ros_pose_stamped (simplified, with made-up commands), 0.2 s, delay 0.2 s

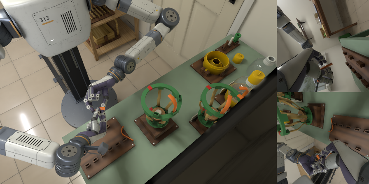R 491 -57 164, -80 59 2, 21 32 -93, 0, tips 15 39 124, 24 52 126, 7 53 125, -10 43 55, -22 42 50. L 459 -57 135, 76 -59 -28, 59 80 -9, 17, tips 15 -31 125, 24 -63 125, 7 -63 125, -10 -40 66, -21 -39 60. Base. Camera 836 -132 812, -43 32 -85, 60 80 0
right_pose: {position: {x: 0.4910, y: -0.0574, z: 0.1640}, orientation: {x: -0.551, y: -0.430, z: 0.193, w: 0.689}}
right_gripper: {position: 0.0000}
right_thumb: {thumb_x: 0.0151, thumb_y: 0.0390, thumb_z: 0.1237}
right_index: {index_x: 0.0236, index_y: 0.0519, index_z: 0.1258}
right_middle: {middle_x: 0.0067, middle_y: 0.0530, middle_z: 0.1250}
right_ring: {ring_x: -0.0099, ring_y: 0.0432, ring_z: 0.0553}
right_little: {little_x: -0.0219, little_y: 0.0417, little_z: 0.0505}
left_pose: {position: {x: 0.4586, y: -0.0570, z: 0.1346}, orientation: {x: 0.225, y: 0.766, z: -0.223, w: 0.559}}
left_gripper: {position: 0.0171}
left_thumb: {thumb_x: 0.0150, thumb_y: -0.0308, thumb_z: 0.1245}
left_index: {index_x: 0.0238, index_y: -0.0629, index_z: 0.1251}
left_middle: {middle_x: 0.0066, middle_y: -0.0629, middle_z: 0.1250}
left_ring: {ring_x: -0.0100, ring_y: -0.0403, ring_z: 0.0658}
left_little: {little_x: -0.0214, little_y: -0.0389, little_z: 0.0597}
base: {forward: 0.0000, left: 0.0000, turn_left: 0.000}

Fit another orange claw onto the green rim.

right_pose: {position: {x: 0.4912, y: -0.0571, z: 0.1639}, orientation: {x: -0.551, y: -0.430, z: 0.193, w: 0.689}}
right_thumb: {thumb_x: 0.0191, thumb_y: 0.0770, thumb_z: 0.1017}
right_index: {index_x: 0.0177, index_y: 0.0300, index_z: 0.1147}
right_middle: {middle_x: 0.0044, middle_y: 0.0325, middle_z: 0.1115}
right_ring: {ring_x: -0.0103, ring_y: 0.0428, ring_z: 0.0554}
right_little: {little_x: -0.0213, little_y: 0.0413, little_z: 0.0507}
left_pose: {position: {x: 0.4657, y: -0.0629, z: 0.1323}, orientation: {x: 0.224, y: 0.766, z: -0.224, w: 0.559}}
left_gripper: {position: 0.0169}
left_thumb: {thumb_x: 0.0149, thumb_y: -0.0303, thumb_z: 0.1248}
left_index: {index_x: 0.0239, index_y: -0.0634, index_z: 0.1255}
left_middle: {middle_x: 0.0066, middle_y: -0.0632, middle_z: 0.1252}
left_ring: {ring_x: -0.0100, ring_y: -0.0403, ring_z: 0.0659}
left_little: {little_x: -0.0212, little_y: -0.0389, little_z: 0.0597}
base: {forward: -0.0001, left: 0.0000, turn_left: 0.000}
